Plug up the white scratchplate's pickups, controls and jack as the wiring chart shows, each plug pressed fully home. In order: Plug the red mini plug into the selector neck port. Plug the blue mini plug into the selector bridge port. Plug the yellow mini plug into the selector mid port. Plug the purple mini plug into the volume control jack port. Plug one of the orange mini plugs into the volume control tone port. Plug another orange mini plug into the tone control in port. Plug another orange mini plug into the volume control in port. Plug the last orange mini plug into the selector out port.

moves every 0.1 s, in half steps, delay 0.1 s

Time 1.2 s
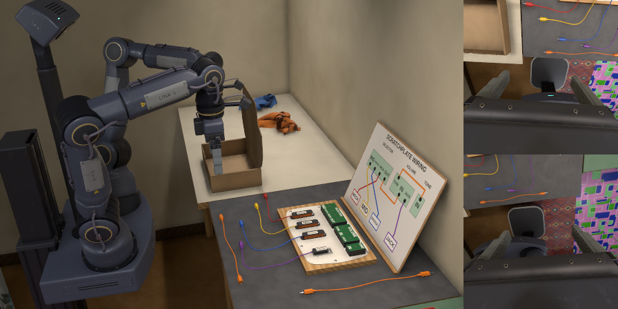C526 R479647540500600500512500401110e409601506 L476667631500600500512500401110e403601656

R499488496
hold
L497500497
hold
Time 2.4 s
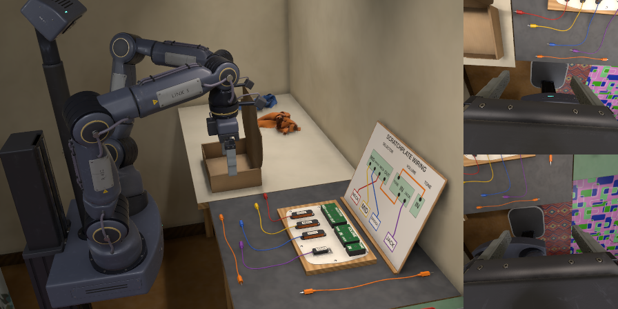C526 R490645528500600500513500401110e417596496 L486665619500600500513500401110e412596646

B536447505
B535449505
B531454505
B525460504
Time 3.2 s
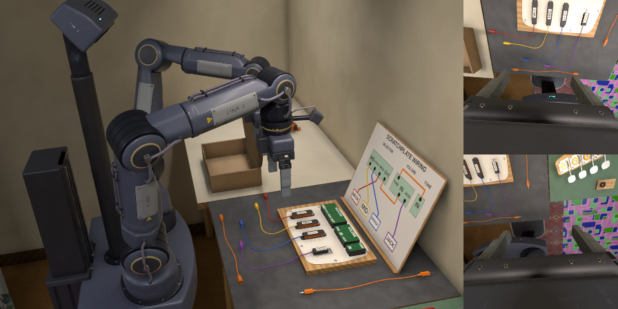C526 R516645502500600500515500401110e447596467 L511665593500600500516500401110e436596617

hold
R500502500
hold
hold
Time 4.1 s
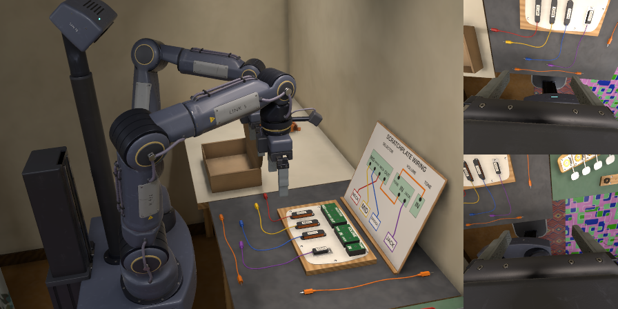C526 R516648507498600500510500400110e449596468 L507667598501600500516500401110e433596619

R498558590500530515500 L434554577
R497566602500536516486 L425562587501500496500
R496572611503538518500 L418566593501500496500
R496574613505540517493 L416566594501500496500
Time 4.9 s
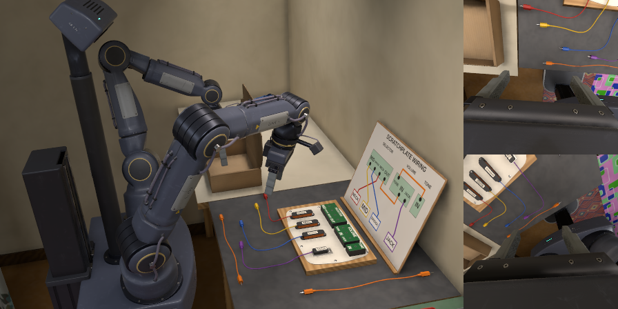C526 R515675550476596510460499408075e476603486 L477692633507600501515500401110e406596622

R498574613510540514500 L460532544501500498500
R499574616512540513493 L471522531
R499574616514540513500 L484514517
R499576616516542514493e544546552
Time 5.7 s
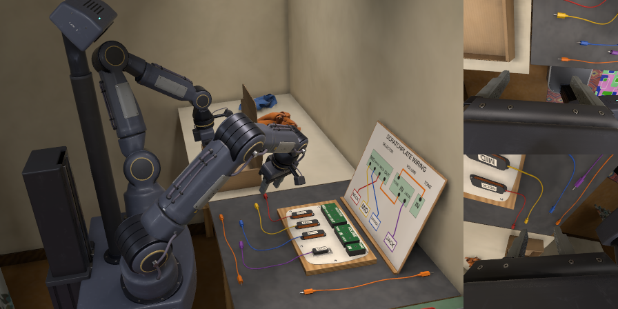C526 R515705597471586541417499444046e495619510 L469698642509600501515500401110e403596620

R501574616519542507500
R501572614520542505493
R500570610519540503500
R500566604519538503496
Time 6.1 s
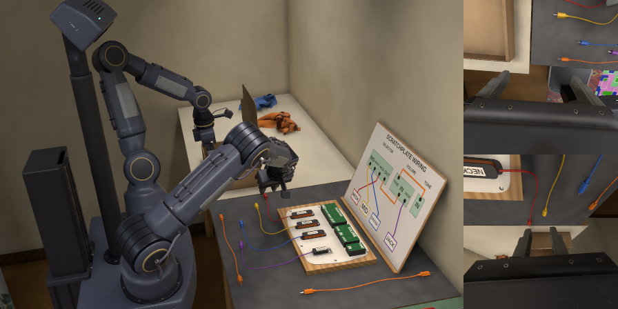C526 R514720621481579558405499470032e499630524 L469698642508600501515500401110e403596620

R502556589517532501500
R503548576515528500500
R502532553510520499500
R504522536508514498500
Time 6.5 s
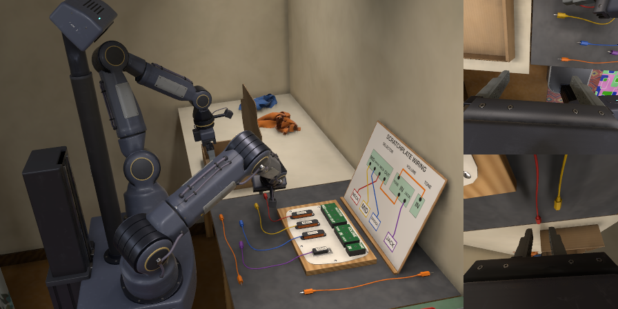C526 R514731639493573568400499491028e499642537 L469698642508600501515500401110e403596620

R503510518
R502504506502502499497
R500498500502500499497
R499500498
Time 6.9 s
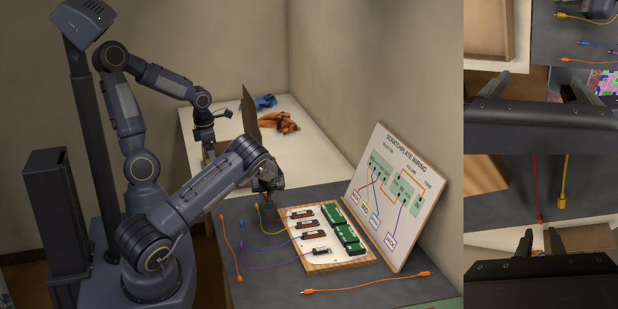C526 R515733642496571570400500495028e499646540 L469698642508600501515500401110e403596620

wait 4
R499500498
L497502497
hold
hold
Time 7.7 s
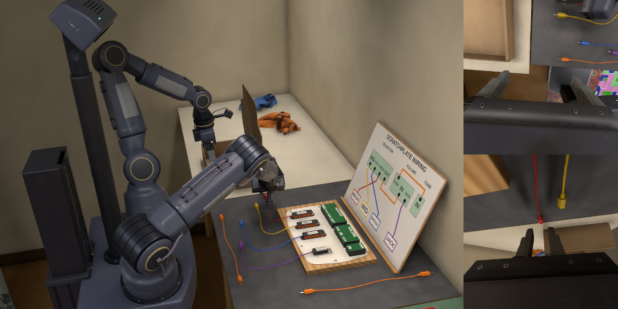C526 R515733642496571571400500495025e499646540 L469698642508600501515500401110e403596620

hold
R497516513
R497530528500498500500
R496540537500496500500
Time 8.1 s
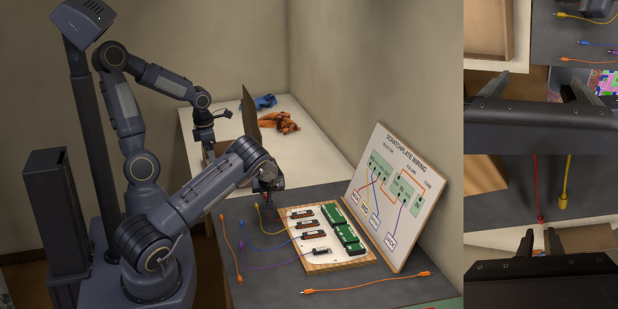C526 R514735644496571571400500495025e499647541 L469698642508600501515500401110e403596620

R498536536499496498500
R496532524
R497524511
R501512502
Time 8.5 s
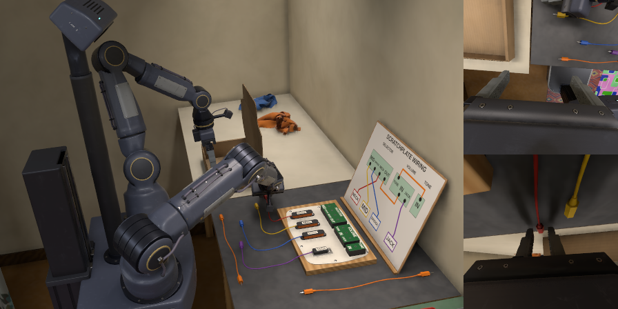C526 R514742650495571570400500493025e497656548 L469698642508600501515500401110e403596620

hold
R499502498
R499502498500500500475
hold
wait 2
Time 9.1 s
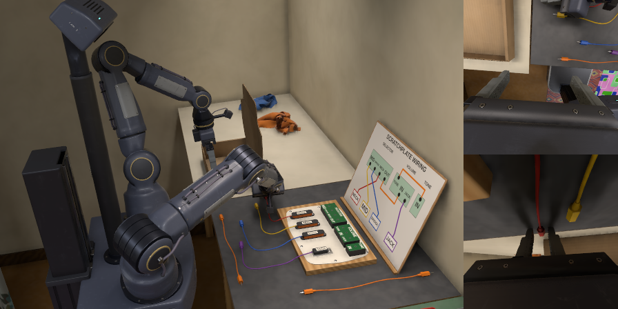C526 R514743651495571570400500493025e497657548 L469698642508600501515500401110e403596620

hold
hold
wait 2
R499482496
R500460494496498499500
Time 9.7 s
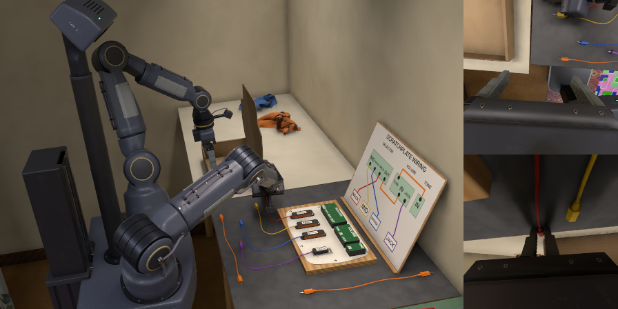C526 R514743651495571570400500493012e497657548 L469698642508600501515500401110e403596620

R503444482487488497500
R506440469478476496500e483454499
R512436455469466494500e482462501
R517434448462460492500e477474508
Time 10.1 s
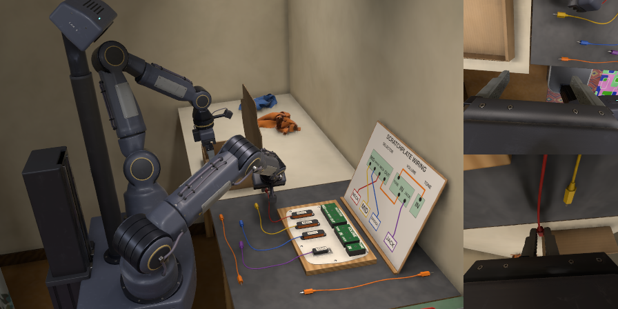C526 R515733647491576564401501485012e494649548 L469698642508600501515500401110e403596620

R517432441459458487500e477480515
R517440433458456485500e478488517
R520450422459456480500
R520462416463456477500
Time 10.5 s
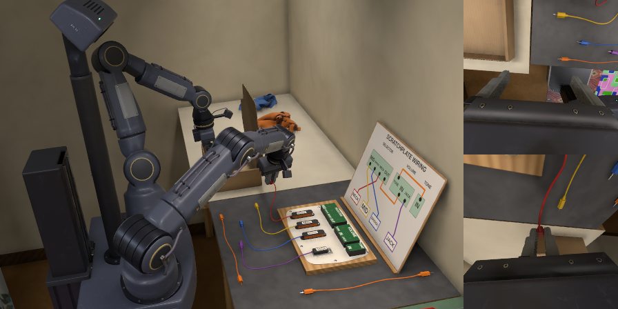C526 R519719636483591537410501457012e490644550 L469698642509600501515500401110e403596620

R521474405464456475500
R520486395466454474500
R528498391469454469500
R532506398471456469500
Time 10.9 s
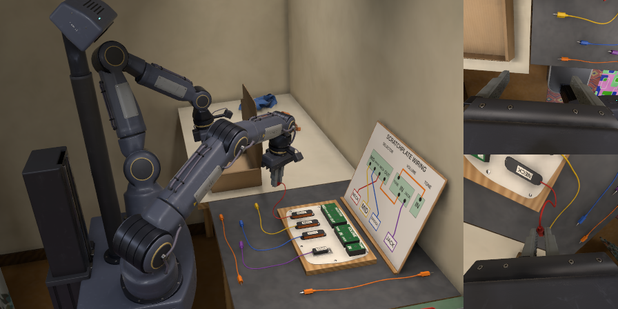C526 R523713617493599509428501431012e486636548 L469698642508600501515500401110e403596620

R542512412474456466500
R553514429475456463500
R563514451479456462500
R568516467483456461500
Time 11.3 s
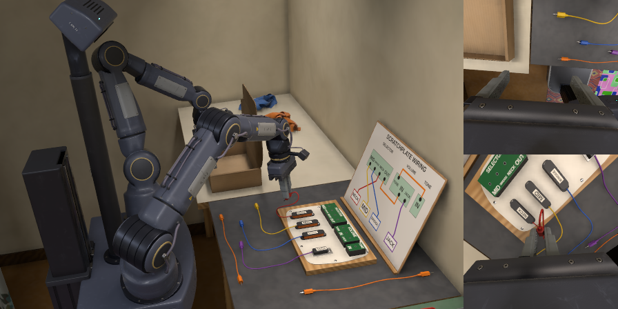C526 R532715599516598492453501412012e482627545 L469698642508600501515500401110e403596620

R575518479486456458500
R578518489490456457500
R580518496494458458500
R579520501497460461500e496514516
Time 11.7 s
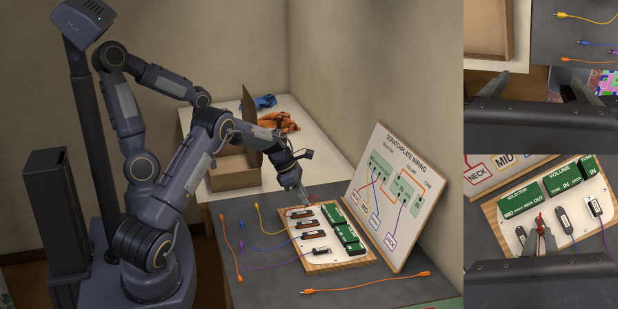C526 R547718594546588491482500402012e479626547 L469698642508600501515500401110e403596620

R573522509501464466500e502524520
R566524515502470470500e501530525
R552520515502476477500e497530526
R534512511502484485500e495524520
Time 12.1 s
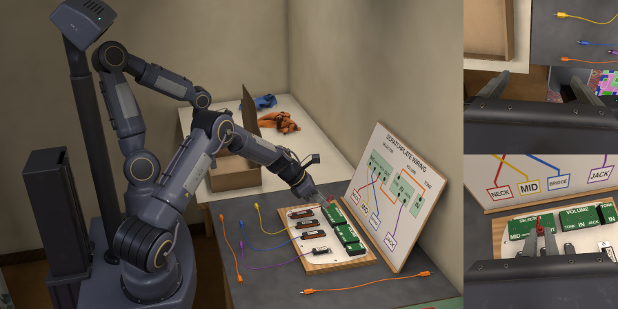C526 R562722596566575505508500400012e478630551 L469698642509600501515500401110e403596620

R518506505
R506502500
R501502498501500498500
hold
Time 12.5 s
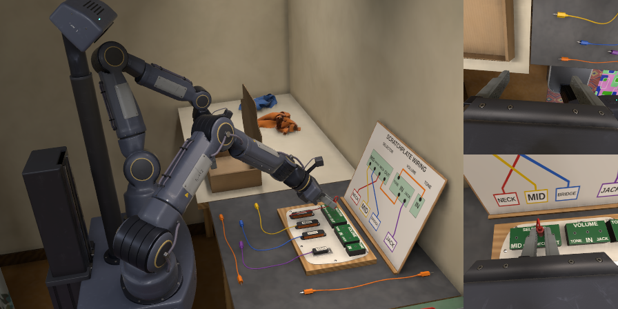C526 R567724598571570510515499401012e478634553 L469698642508600501515500401110e403597620

hold
R502508501
R507514504
R505516503
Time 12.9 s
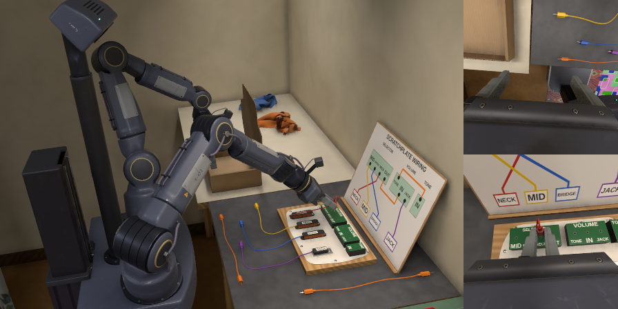C526 R567724598571569511515500401012e478634554 L469698642509600501515500401110e403597620

R502512501
R499510498
R499508498
R499510498501500502500
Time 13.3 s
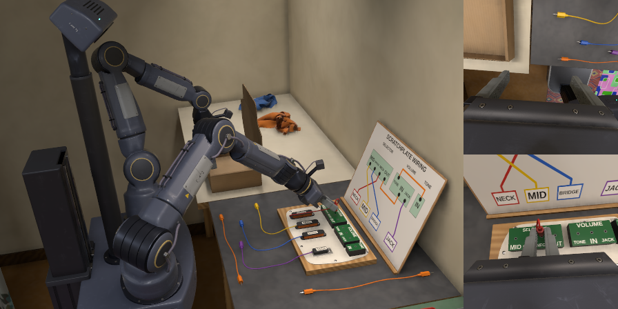C526 R568727598571569511515500401012e478637555 L469698642508600501515500401110e403597620

R498512499
R498512499
R499512498
R499512498
